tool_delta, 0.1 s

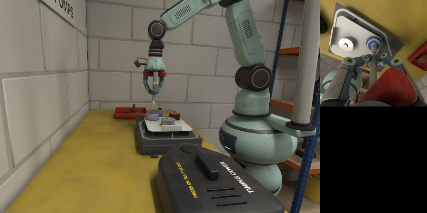R -24 99 791, 0 100 0, -17 0 99, 6, tips 0 -11 146, 9 5 145, -10 5 146. Base. Camera 1161, 1 21 98, 100 -5 0

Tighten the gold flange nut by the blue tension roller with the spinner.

R499500499500500443498t498517490i480492487m521486484 B500500500
